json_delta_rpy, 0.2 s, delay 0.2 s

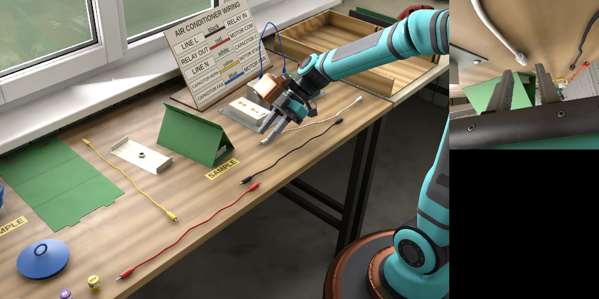R 557 18 33, 25 71 -65, -94 34 0, 31. Base. Camera -52 1072 885, 47 -65 -60, -81 -58 0

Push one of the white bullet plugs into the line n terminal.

{"arm": {"position": {"x": 0.0, "y": 0.1, "z": -2.7}, "rotation": {"roll": -0.1, "pitch": 0.1, "yaw": 0.1}}}
